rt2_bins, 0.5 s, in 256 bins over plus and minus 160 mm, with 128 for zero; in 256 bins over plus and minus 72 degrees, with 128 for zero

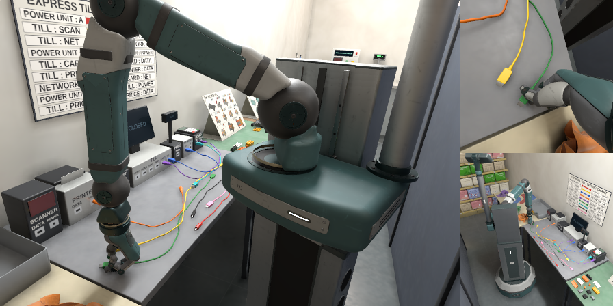R 322 -291 809, 49 -36 -80, -64 47 -61, 0, tips 52 55 113, 21 47 121, 6 37 70. Base. Camera 522 288 1343, -68 -64 -36, -70 72 5

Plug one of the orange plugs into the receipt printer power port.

0 128 128 128 128 128 128 255 130 120 131 128 127 126 128 128 128 128 128 128
